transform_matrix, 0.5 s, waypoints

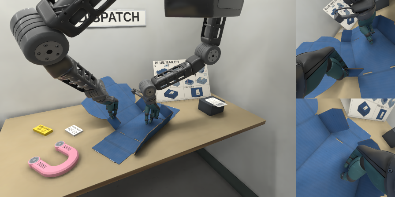R 256 -33 23, -1 34 -94, 3 -94 -34, 10, tips 15 29 125, 15 64 125, 6 44 75, -10 40 66. L 367 127 94, 2 1 -100, -31 95 0, 0, tips 13 -42 123, 17 -53 125, 6 -45 63, -10 -43 56. Base. Camera -262 647 577, 55 -72 -43, -79 -61 0
right matrix: 1.000 0.028 -0.011 0.256 0.030 -0.942 0.336 -0.033 -0.001 -0.336 -0.942 0.023; gripper: 0.010; thumb: 0.015 0.029 0.125; index: 0.015 0.064 0.125; middle: 0.006 0.044 0.075; ring: -0.010 0.040 0.066
left matrix: -0.951 -0.309 0.016 0.367 -0.309 0.951 0.007 0.127 -0.018 0.001 -1.000 0.094; gripper: 0.000; thumb: 0.013 -0.042 0.123; index: 0.017 -0.053 0.125; middle: 0.006 -0.045 0.063; ring: -0.010 -0.043 0.056
base: 0.000 0.000 0.000

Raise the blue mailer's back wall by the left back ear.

right matrix: 0.999 0.029 -0.014 0.254 0.032 -0.940 0.340 -0.034 -0.003 -0.341 -0.940 0.015; gripper: 0.019; thumb: 0.015 0.030 0.125; index: 0.013 0.083 0.128; middle: 0.006 0.043 0.075; ring: -0.010 0.040 0.067
left matrix: -0.938 -0.346 0.005 0.312 -0.346 0.938 0.012 0.115 -0.009 0.010 -1.000 0.071; thumb: 0.020 -0.061 0.115; index: 0.020 -0.033 0.115; ring: -0.010 -0.042 0.056
